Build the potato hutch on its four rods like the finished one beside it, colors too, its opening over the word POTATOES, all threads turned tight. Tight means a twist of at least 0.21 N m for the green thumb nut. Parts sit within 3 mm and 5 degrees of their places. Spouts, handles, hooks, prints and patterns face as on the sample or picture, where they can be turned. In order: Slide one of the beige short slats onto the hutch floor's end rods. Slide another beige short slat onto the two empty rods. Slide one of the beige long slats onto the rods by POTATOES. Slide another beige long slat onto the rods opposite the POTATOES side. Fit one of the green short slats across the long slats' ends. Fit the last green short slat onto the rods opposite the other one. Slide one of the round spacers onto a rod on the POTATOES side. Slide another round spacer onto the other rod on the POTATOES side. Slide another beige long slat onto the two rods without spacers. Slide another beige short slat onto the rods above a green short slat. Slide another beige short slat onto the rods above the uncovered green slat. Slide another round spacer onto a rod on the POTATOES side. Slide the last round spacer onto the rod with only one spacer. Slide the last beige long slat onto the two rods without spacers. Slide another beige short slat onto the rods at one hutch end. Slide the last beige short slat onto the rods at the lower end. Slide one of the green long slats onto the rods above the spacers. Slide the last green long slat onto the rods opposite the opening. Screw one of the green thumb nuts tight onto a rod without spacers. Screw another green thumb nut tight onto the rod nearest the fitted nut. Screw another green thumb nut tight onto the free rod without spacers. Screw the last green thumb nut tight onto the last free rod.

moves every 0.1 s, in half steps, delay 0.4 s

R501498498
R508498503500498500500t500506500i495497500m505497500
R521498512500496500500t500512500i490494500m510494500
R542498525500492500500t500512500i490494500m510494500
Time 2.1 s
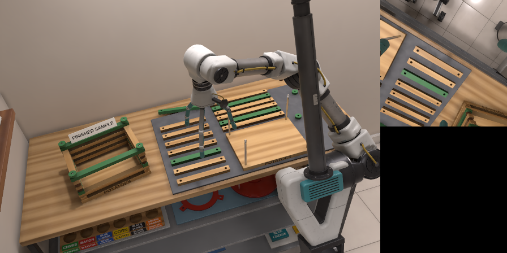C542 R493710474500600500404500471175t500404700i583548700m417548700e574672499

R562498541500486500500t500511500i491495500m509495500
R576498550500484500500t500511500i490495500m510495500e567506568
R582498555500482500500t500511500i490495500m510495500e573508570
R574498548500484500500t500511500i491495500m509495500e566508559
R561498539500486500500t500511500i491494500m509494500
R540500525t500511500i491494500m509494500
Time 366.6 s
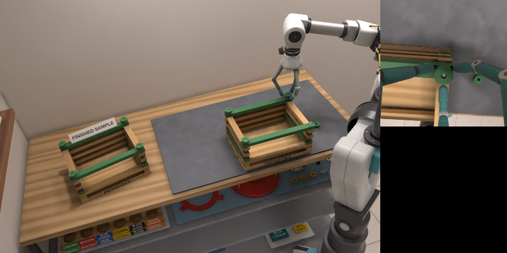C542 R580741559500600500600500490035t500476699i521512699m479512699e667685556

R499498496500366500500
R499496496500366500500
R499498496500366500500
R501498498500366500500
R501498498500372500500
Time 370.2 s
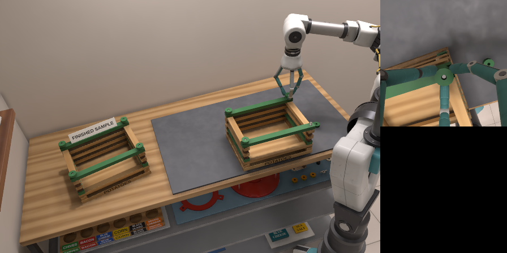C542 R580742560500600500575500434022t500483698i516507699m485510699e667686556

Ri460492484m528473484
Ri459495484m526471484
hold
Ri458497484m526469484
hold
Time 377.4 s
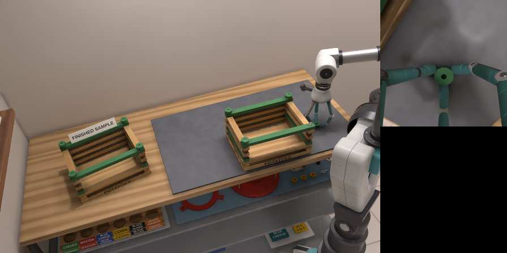C542 R612779549500600500593500537025t500481699i516510699m484509700e698690538

R497414497500496500500
R495390490500484500500
R490378480500462500500
R484382467500434500500
R477398456500408500500
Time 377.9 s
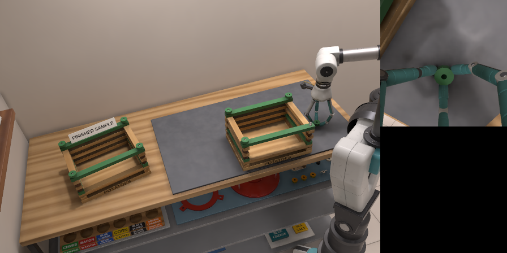C542 R612775549500600500593500537023t500482699i516509699m485509699e699690537

R474414448501390498500
R473426446501380498500
R471432443499376497500
R471438443498376499500
R469446442498376499500
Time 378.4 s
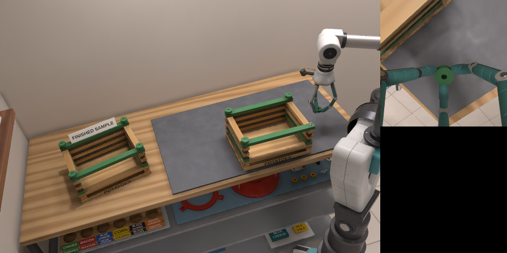C542 R609752545499600500577500564023t500482699i516509699m485509699e697689538

R471456443500376500500e458492530
R471466443500376500500e460488530
R471474443500376500500
R471480443498376499500
R471484443498376499500
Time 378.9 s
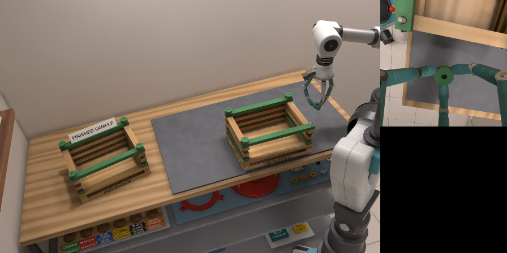C542 R603738534500600500499500600023t500482699i516509699m485509699e688688546

R471490445500376500500
R471496443500376500500e450496522
R474506448500390500500e457500519
R479518458500414500500e468504512
R487522472498444499500e490508505
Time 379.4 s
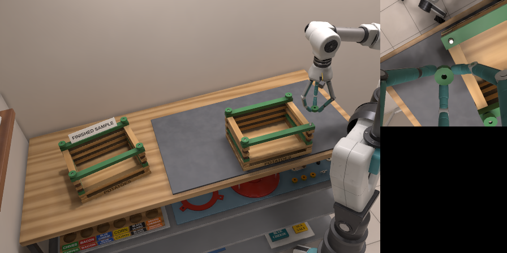C542 R597733523500600500421500561023t500482699i516509699m485509699e676686553

hold
R498504493500488500500
hold
hold
Rm516494494
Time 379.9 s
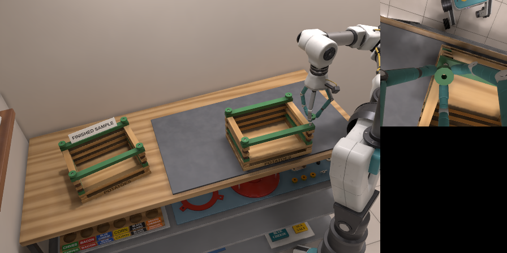C542 R592735514500600500400500493023t500482699i516509699m485509699e665686557

R501500496
R501504496
R501510496
R501514496m514493495
R501514496
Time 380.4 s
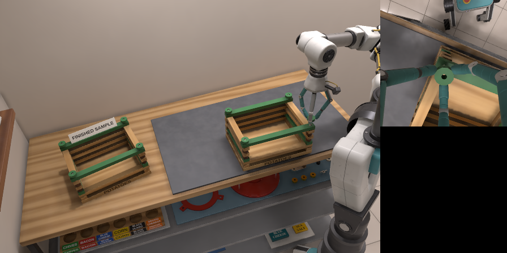C542 R592736513500600500401500488023t500482699i516509699m485509699e665686557

R499512497
R499510497499500502500
R499508496
hold
R499500496
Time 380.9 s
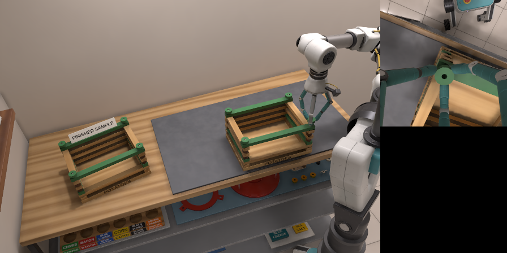C542 R593739513500600500401500488023t500482699i517509699m486510699e666687557

hold
hold
hold
R499500496t500515495i477488491m522488491
R499502496501508498500t500517494i474486489m524487490
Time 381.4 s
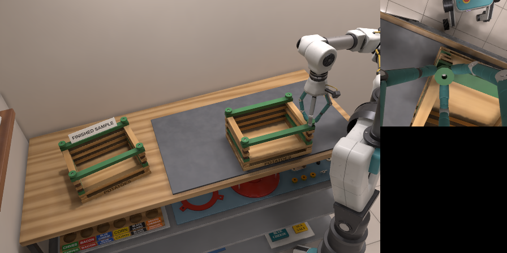C542 R592740513500600500401500488023t500482699i516509699m485510699e667688557

R499502496501546498500m525487489
R499500496501590498500m525487489
R499500496500622500500
R499500496500636500500i474486489e515492493
R499500496500640500500
R499500496500642500500
R499500497500644500500
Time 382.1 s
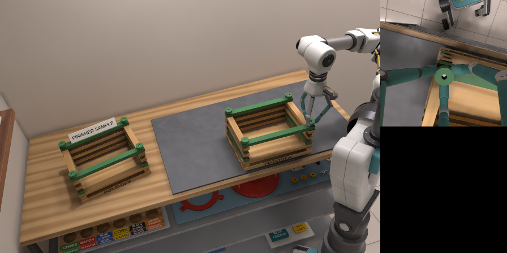C542 R592741513500600500400500509023t500483698i516509699m485509699e666688557

R499500497500644500500
R499500497500642500500
R499500497500642500500e515494493
R499500497502642501500
R499500497502644501500
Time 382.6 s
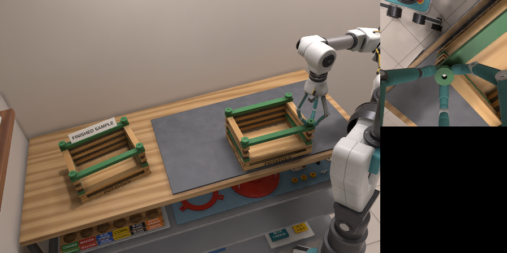C542 R593741513500600499454501589022t500483698i516509699m486509699e667687557

R499500497500644500500
R498500499500644500500
R500500500500642500500e517494493
R500500500500642500500
R501500498500642500500
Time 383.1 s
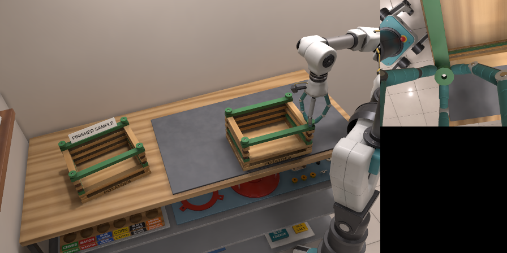C542 R592741513500600500552500585022t500482698i516509699m486509698e667686556

R501500498500644500500
R501500498500644500500
R501500498500644500500e513494494
R501500498500642500500
R501500498500642500500
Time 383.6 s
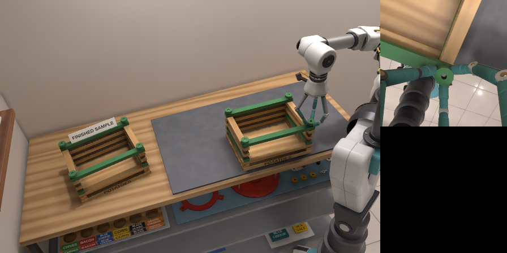C542 R592741513500600500600500500022t500482698i516509699m485509699e668685556

R503500499500642500500m525489490
R503500497501644498500
R501500496501644498500e511494498
R501500496500642500500
R501500496500642500500
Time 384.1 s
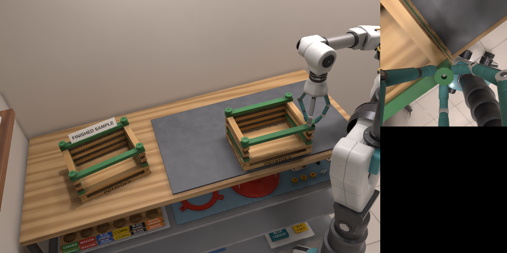C542 R592741513500600500551500414022t500482698i516509699m485509699e668683556

R501500496500634500500
R501500496500598500500
hold
R501498496500520500500
hold
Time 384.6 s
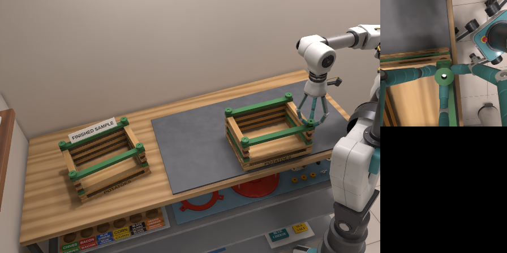C542 R592741513500600500453500412022t500482698i516509699m486509699e668682556

hold
hold
R500498494500498500500t500508498i486493496m513494496
R502496494500496500500t500499500i500500501m501500500
R502494494500492500500i501500500m499500500
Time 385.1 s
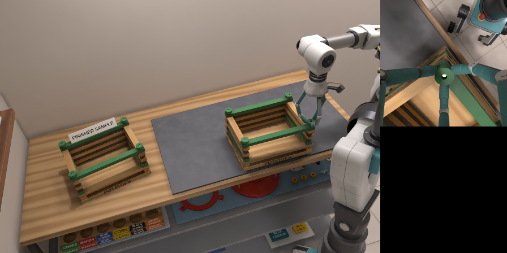C542 R592741513500600500420500440022t500483698i516509699m486509699e668682556

R502494494500484500500t500499500i502501500m499501500
R500494494500446500500t500499499i502501499m499501499
R499494496500406500500t500498500i502501500
R499496496502374501500t500498500m500501499e509500499
R499498497502362501500t500499500m501501500
R501498498502358501500m500501500
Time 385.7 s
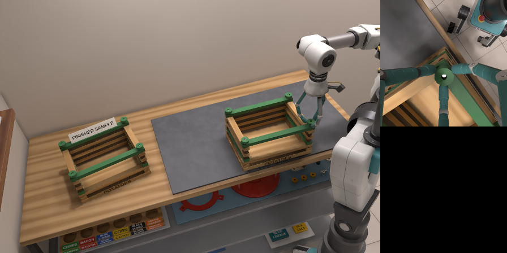C542 R592741513500600500423500436027t500480699i517510699m482510699e668682556

R501498496500358500500t500499501i501501500m498501501
R501498496501356498500
R499498496501356498500t500498501e509506499
R499498497500356500500i501500500m499500500
R499498497500356500500m499500500
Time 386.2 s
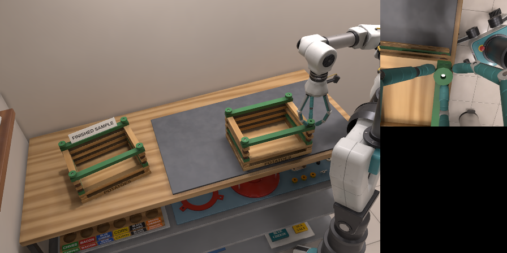C542 R592740513500600500494500400031t500479698i519511699m482512699e668683556

R499498496500356500500t500499500i501500500
R499498497500356500500m499500500e514504496
R499498496500358500500
R499496497500358500500
R499498496500358500500
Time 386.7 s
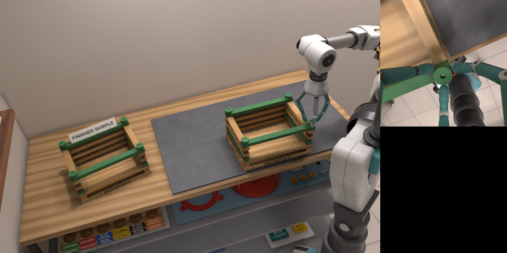C542 R593740513500600500583500444034t500477699i520512699m480512699e667684556

R499498497500356500500
R499498497500356500500
R501498496500356500500e517502495
R501498496500356500500
R499498496500356500500
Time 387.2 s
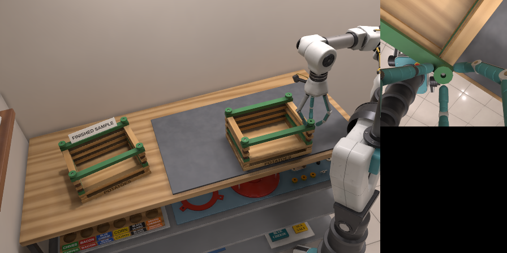C542 R592740513500600500591500542036t500476699i521512699m479512699e667685556

R499496496500356500500
R499498497500356500500
R499498497500358500500
R499498497500358500500e510504495
R499498496500356500500
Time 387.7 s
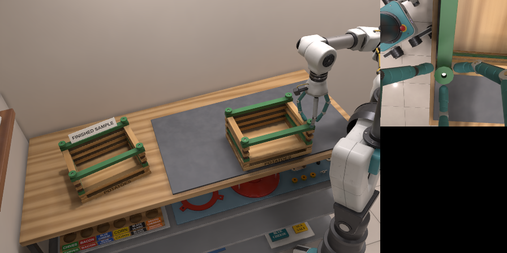C542 R593740513500600500510500600036t500476699i521512699m479512699e667686557

R499498496500356500500
R501498496500356500500
R501498498501364498500
R499498497501402498500
hold
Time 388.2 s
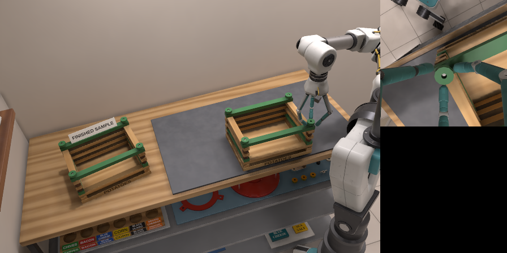C542 R592740513500600500420500559036t500476699i521512699m479512699e666687557

hold
hold
hold
hold
Rt500504500i496498500m504498500
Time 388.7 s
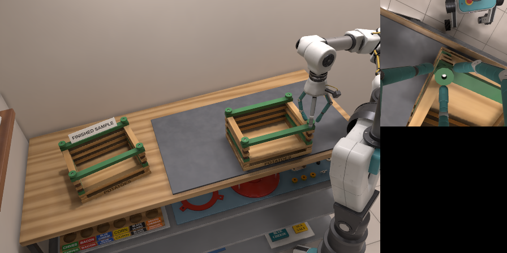C542 R592740513501600500402501481036t500476699i521512699m479512699e665689557

R501498496500504500500
R501498496500506500500t500504500m504498500e517494493
R501498496500506500500t500504500i496498500m504497500
R499496496500506500500t500504500i500500501m500499500
R499496496500512500500t500504500i501500500
R499498496500550500500t500503499i495497498m506496498
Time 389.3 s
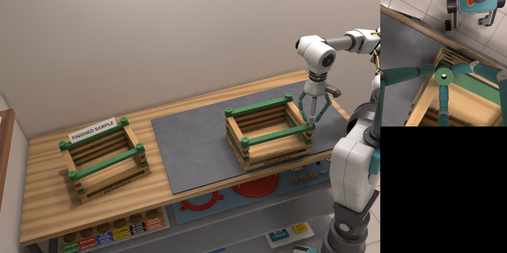C542 R592740513501600500402501480029t500479699i518510699m482511700e665689557

R499498496502592501500t500510496i485491494m517490494
R499498496502624501500t500518493i476486490m526485489
R499498496502638501500t500520492i474486489m527483488e515494495
R499498496500642500500t500519493
R499496496500642500500i473487489
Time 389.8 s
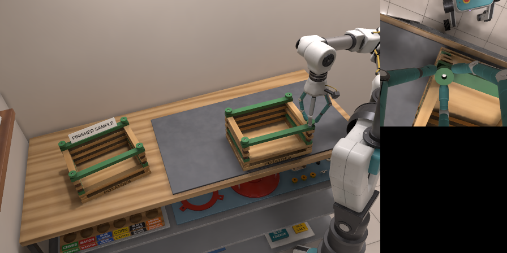C542 R592740513501600500400501497026t500482699i517510699m483511700e665688557

R499496497500642500500m525484489
R499496497500644500500e522492493
R499496497502644501500
R501496498502644501500
R501498498502644501500
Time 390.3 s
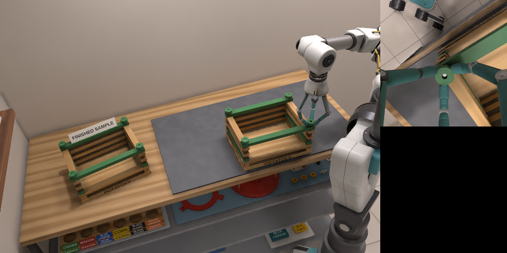C542 R593741513501600500442501582023t500484698i517509699m485510699e666687557

R501498498500644500500
R501496498500644500500
R501496498500642500500e519496494
R501496498500642500500
R503496499502642501500
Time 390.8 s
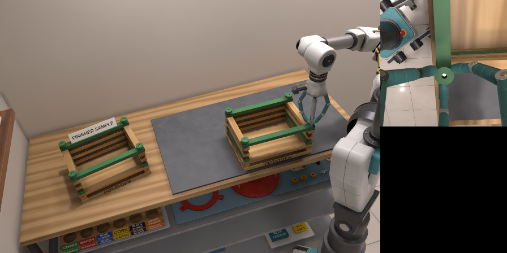C542 R592741513500600500541500591023t500483698i517508699m485509699e667686557

R503498497500644500500
R503496497500644500500e515492493
R503496497500644500500i473488489m525486489
R503496497501644498500
R503498497501644498500
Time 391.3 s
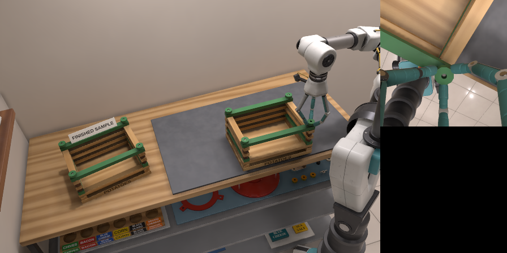C542 R592741513500600500599500513023t500483698i516508699m484508699e667685556

R503498497501642498500
R503496497500642500500
R504496495500642500500e512492496
R502496494500644500500
R502496494500644500500m526487489
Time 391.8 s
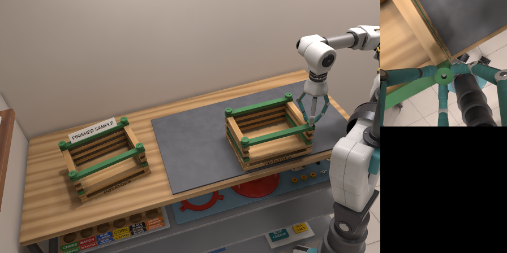C542 R592741513500600500561500421023t500483698i516508699m484508699e668684556

R502498494500644500500
R502496494500636500500
R502496494501598498500
hold
hold
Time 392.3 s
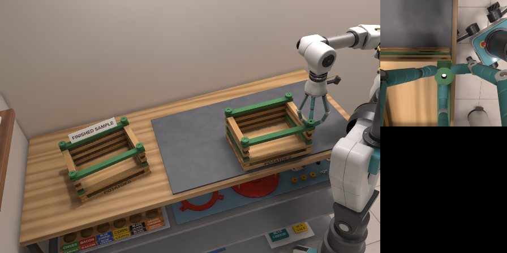C542 R592741513500600500464500407023t500483698i516509699m484509699e668683556

hold
R502496494500500500500
hold
Rt500510497i486494495m514493495
R500496494500496500500t500501500i500500501m500500501
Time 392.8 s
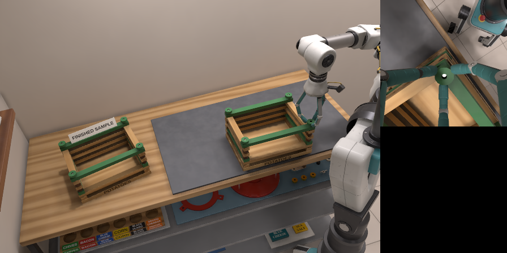C542 R592741513500600500421500438023t500484698i516509699m484509699e668682556

R500496494500494500500t500499500i501500500m499500500
R499498496500490500500t500498500i501501500m499500500
R499498496500466500500t500498499i502501499m499500499e516498497
R501498496500424500500t500498500i502502500m499501500
R501498496500388500500t500498500i502501500m498502500
R501498496500366500500
R499498497500360500500t500498500i501501500
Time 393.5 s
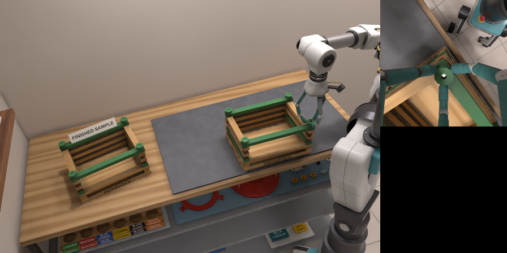C542 R592741513500600500423500437027t500481699i518509699m482510700e668682556

R499498497500358500500t500498501e510506497
R499498496502358501500t500498501
R499498496502356501500i501501501
R499498496500356500500t500499500
R501498498500356500500i501500500e515506495
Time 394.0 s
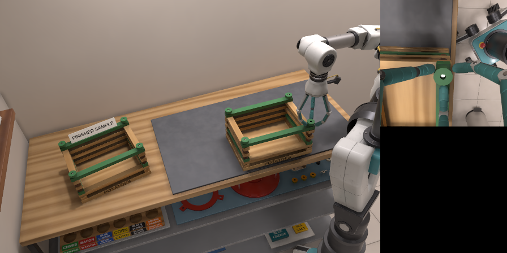C542 R593741513500600500485500401033t500478699i520511699m479512700e668683556

R501498498500358500500
R499496497500358500500
R499498496500356500500
R499498497500356500500
R499498497500356500500e514502496
